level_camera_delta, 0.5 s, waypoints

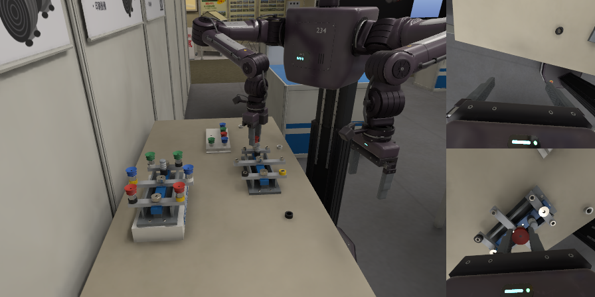R 111 479 1055, 0 100 0, 58 0 82, 32. L 357 419 662, 0 100 0, -20 0 98, 110. Base. Camera 609, -1 44 90, 100 2 0

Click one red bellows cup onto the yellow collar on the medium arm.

R583488380500500500468 L500500500 B500500500
